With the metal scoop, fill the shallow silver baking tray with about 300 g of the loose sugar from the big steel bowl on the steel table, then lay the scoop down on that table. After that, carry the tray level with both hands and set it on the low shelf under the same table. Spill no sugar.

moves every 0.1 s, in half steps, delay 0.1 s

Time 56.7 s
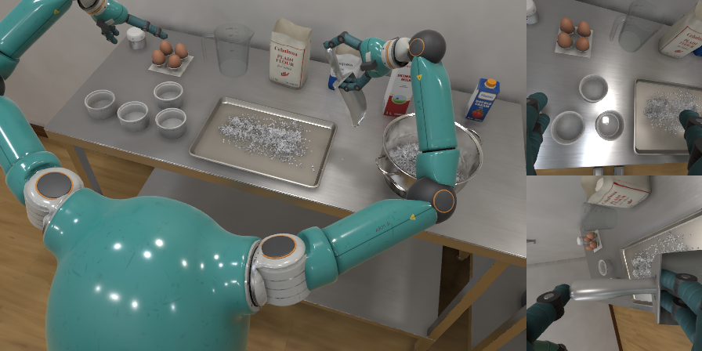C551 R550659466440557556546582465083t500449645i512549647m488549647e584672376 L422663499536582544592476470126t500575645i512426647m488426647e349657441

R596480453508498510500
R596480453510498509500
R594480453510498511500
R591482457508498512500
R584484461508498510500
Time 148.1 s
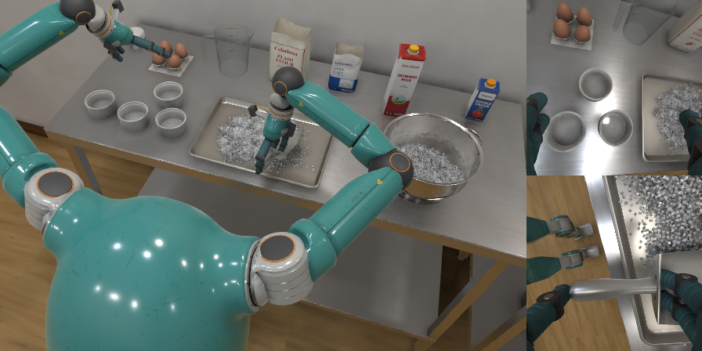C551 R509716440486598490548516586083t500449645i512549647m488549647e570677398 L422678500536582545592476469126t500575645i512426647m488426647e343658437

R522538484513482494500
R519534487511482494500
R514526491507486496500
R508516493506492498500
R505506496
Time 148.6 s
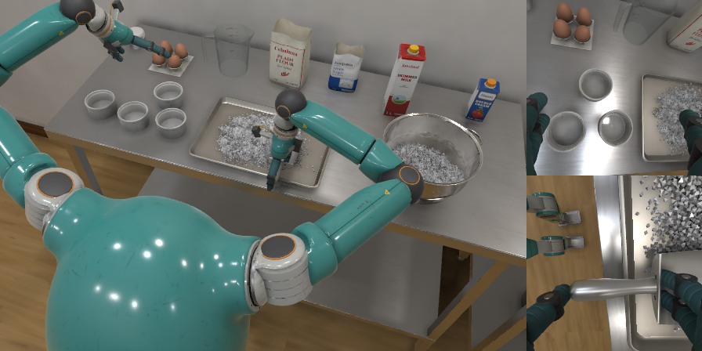C551 R514725437491600497535506594083t500449645i512549647m488549647e575681392 L422678500536582545592476469126t500575645i512426647m488426647e343658437

hold
hold
R498500501
hold
hold
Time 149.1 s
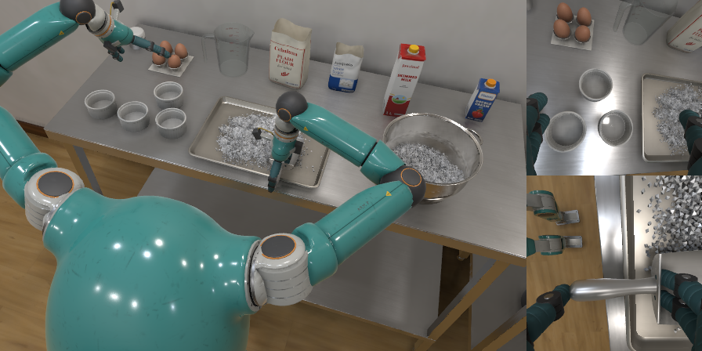C551 R514725436491600498534505594083t500449645i512549647m488549647e576681391 L422678500536582545592476469126t500575645i512426647m488426647e343658437

R494502502502498499500
R488506502504498499500
R476510504506500498500
R464512506506502498500
R455508511504500499500
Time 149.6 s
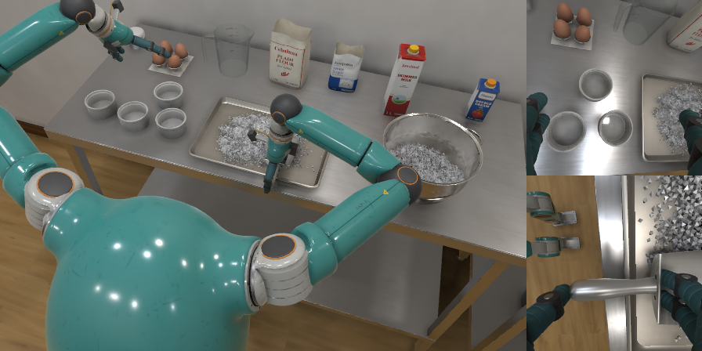C551 R510727437492600500534502594083t500449645i512549647m488549647e574682393 L422678500536582545592476469126t500575645i512426647m488426647e343658437

R452502514
R449500517502500499500
R447500518
R447500518
R448498520
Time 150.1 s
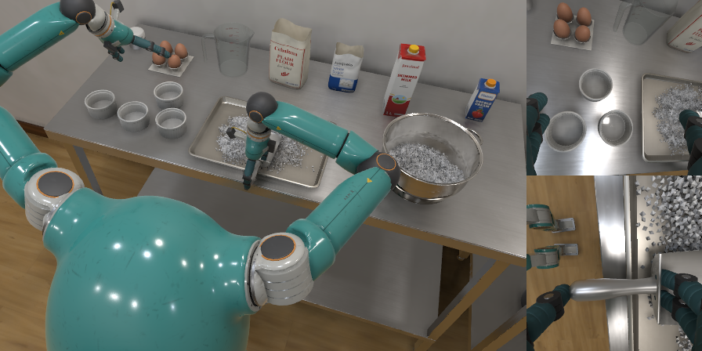C551 R497728441493600502534501594083t500449645i512549647m488549647e565684403 L422678500536582545592476469126t500575645i512426647m488426647e343658437

R447500518
R447500518
R447500518
R447498518
R447498518
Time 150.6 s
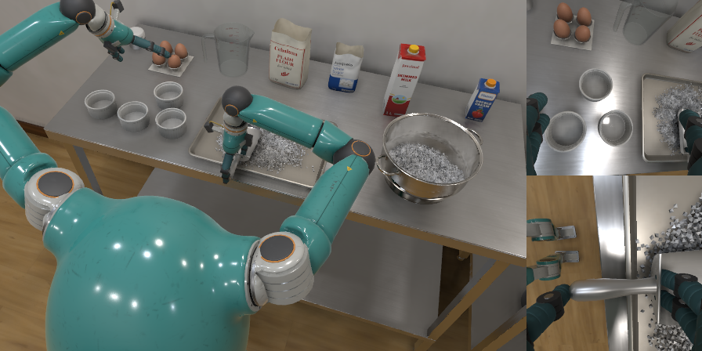C551 R483728446493600502534501594083t500449645i512549647m488549647e553684412 L422678500536582545592476469126t500575645i512426647m488426647e343658437

R447500518
R447500518
R447500518
R449498519
R455498522
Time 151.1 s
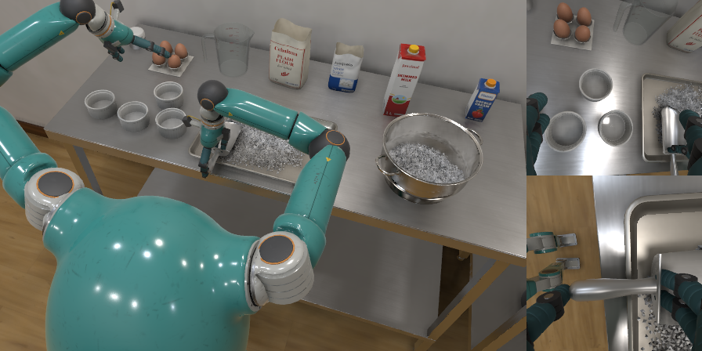C551 R469728452493600502534501594083t500449645i512549647m488549647e540683419 L422678500536582545592476469126t500575645i512426647m488426647e343658437

R471498533501500502500
R493498547499500503500
R512498559496500501500
R524498564
R532498557498500501500
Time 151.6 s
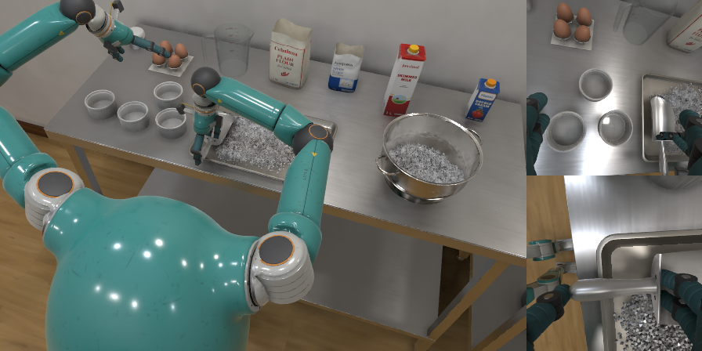C551 R465728464492600499534503594083t500449645i512549647m488549647e531682422 L422678500536582545592476469126t500575645i512426647m488426647e343658437

R538498542498500501500
R545498521
R549498500
R552500485
R553498482
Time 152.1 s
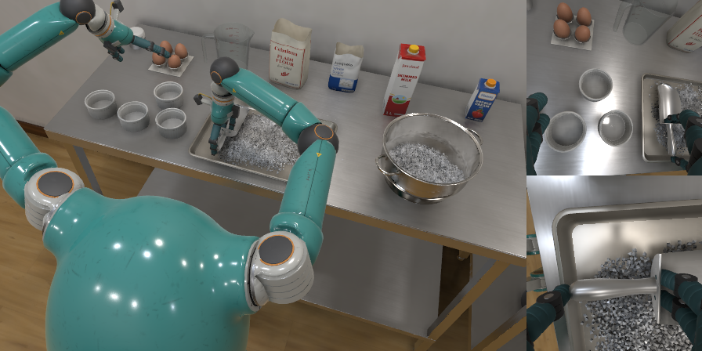C551 R477727470491600498534505594083t500449645i512549647m488549647e534681421 L422678500536582545592476469126t500575645i512426647m488426647e343658437

R553500482
R553500482
R553500482
R553500482
R552500480497500499500
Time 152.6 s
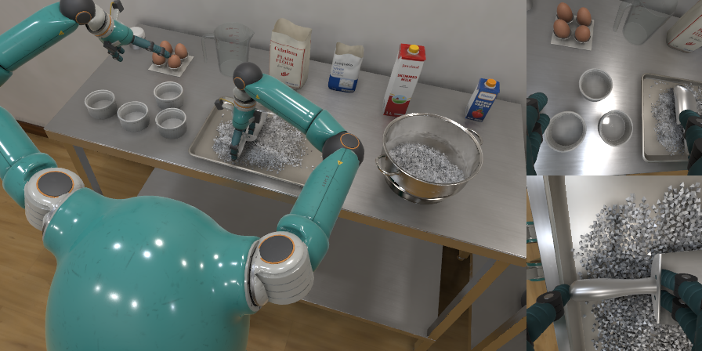C551 R491727465491600499534504594083t500449645i512549647m488549647e547682416 L422678500536582545592476469126t500575645i512426647m488426647e343658437

R552500480
R553500482
R554500484
R553500482
R553500482
